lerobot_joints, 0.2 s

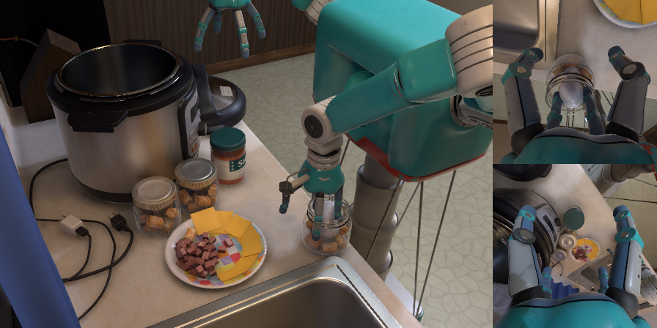R joints 121 50 -78 94 126 -99 -18, 387 -108 343, 0 0 -100, 0 100 0, 126, tips 0 -73 123, 72 0 123, 0 72 123, -72 0 123. L joints 126 56 -127 129 -72 47 43, 343 195 93, 1 0 -100, 84 -55 1, 96, tips 0 66 123, 63 0 123, 0 -43 132, -27 0 132. Torso joints 481. Camera 757 758 739, -34 -72 -61, -90 43 -1
{"right_j1.pos": 121.2, "right_j2.pos": 50.3, "right_j3.pos": -77.8, "right_j4.pos": 93.8, "right_j5.pos": 125.7, "right_j6.pos": -98.7, "right_j7.pos": -17.7, "right_grip.pos": 100, "right_thumb_x.pos": 0.0, "right_thumb_y.pos": -72.5, "right_thumb_z.pos": 123.2, "right_index_x.pos": 72.4, "right_index_y.pos": 0.0, "right_index_z.pos": 123.3, "right_middle_x.pos": 0.0, "right_middle_y.pos": 72.4, "right_middle_z.pos": 123.3, "right_ring_x.pos": -72.4, "right_ring_y.pos": 0.0, "right_ring_z.pos": 123.3, "left_j1.pos": 126.0, "left_j2.pos": 55.7, "left_j3.pos": -126.7, "left_j4.pos": 129.3, "left_j5.pos": -71.7, "left_j6.pos": 46.7, "left_j7.pos": 43.4, "left_grip.pos": 76, "left_thumb_x.pos": 0.0, "left_thumb_y.pos": 65.5, "left_thumb_z.pos": 122.9, "left_index_x.pos": 62.9, "left_index_y.pos": 0.0, "left_index_z.pos": 123.1, "left_middle_x.pos": 0.0, "left_middle_y.pos": -43.5, "left_middle_z.pos": 132.2, "left_ring_x.pos": -26.8, "left_ring_y.pos": 0.0, "left_ring_z.pos": 131.9, "t1.pos": 481.5}

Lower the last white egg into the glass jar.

{"right_j1.pos": 121.2, "right_j2.pos": 50.3, "right_j3.pos": -77.8, "right_j4.pos": 93.8, "right_j5.pos": 125.7, "right_j6.pos": -98.8, "right_j7.pos": -17.7, "right_grip.pos": 100, "right_thumb_x.pos": 0.0, "right_thumb_y.pos": -72.5, "right_thumb_z.pos": 123.2, "right_index_x.pos": 72.3, "right_index_y.pos": 0.0, "right_index_z.pos": 123.3, "right_middle_x.pos": 0.0, "right_middle_y.pos": 72.3, "right_middle_z.pos": 123.3, "right_ring_x.pos": -72.3, "right_ring_y.pos": 0.0, "right_ring_z.pos": 123.3, "left_j1.pos": 126.0, "left_j2.pos": 55.7, "left_j3.pos": -126.6, "left_j4.pos": 129.3, "left_j5.pos": -71.6, "left_j6.pos": 46.8, "left_j7.pos": 43.3, "left_grip.pos": 78, "left_thumb_x.pos": 0.0, "left_thumb_y.pos": 65.6, "left_thumb_z.pos": 122.9, "left_index_x.pos": 62.7, "left_index_y.pos": 0.0, "left_index_z.pos": 123.2, "left_middle_x.pos": 0.0, "left_middle_y.pos": -46.4, "left_middle_z.pos": 132.2, "left_ring_x.pos": -25.8, "left_ring_y.pos": 0.0, "left_ring_z.pos": 131.9, "t1.pos": 481.5}
